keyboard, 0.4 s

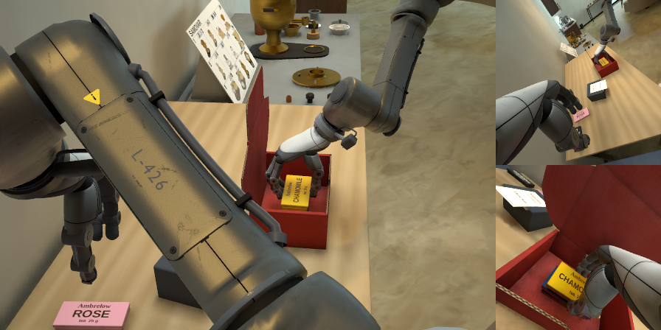R 74 653 977, 0 100 0, -99 0 16, 51, tips 13 15 134, 25 82 135, 7 82 135, -12 83 131. L -174 368 457, 0 100 0, 3 0 -100, 51, tips 13 -17 134, 25 -84 135, 6 -85 135, -11 -85 131. Base. Camera 1493, -2 51 86, 100 4 0

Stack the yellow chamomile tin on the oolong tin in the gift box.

R> f2 x14 thumb 0 -13 3 index 1 7 1 middle 0 5 2 ring 0 1 0
